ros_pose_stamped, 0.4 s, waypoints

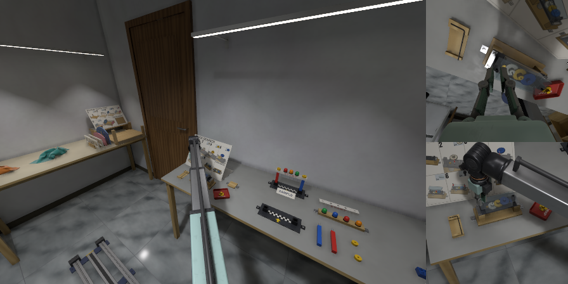R 663 -676 118, 0 0 -100, -88 -48 0, 13. Camera 5 92 771, 49 -77 -40, -84 -54 0
pose: {position: {x: 0.6633, y: -0.6757, z: 0.1176}, orientation: {x: 0.859, y: -0.511, z: 0.000, w: 0.002}}
gripper: {position: 0.0130}

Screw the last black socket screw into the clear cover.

pose: {position: {x: 0.6633, y: -0.6757, z: 0.1076}, orientation: {x: 0.859, y: -0.512, z: 0.002, w: -0.002}}
